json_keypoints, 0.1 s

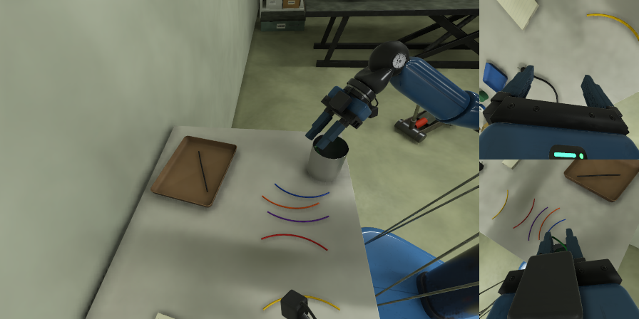R 471 -105 140, 56 47 -68, 64 -77 -1, 28. L 509 359 100, 30 9 -95, -82 -48 -31, 94. Camera 558 341 563, 16 -64 -75, -98 -18 -6
{"right": {"points": [403.6, -161.3, 221.8, 455.6, -86.7, 139.9, 486.2, -123.9, 139.6]}, "left": {"points": [472.8, 347.4, 214.2, 462.0, 331.4, 82.7, 555.9, 385.7, 117.8]}}

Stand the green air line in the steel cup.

{"right": {"points": [397.9, -166.7, 237.5, 444.5, -85.5, 155.7, 485.9, -135.8, 155.2]}, "left": {"points": [472.8, 347.5, 214.1, 462.0, 331.5, 82.7, 555.9, 385.8, 117.8]}}
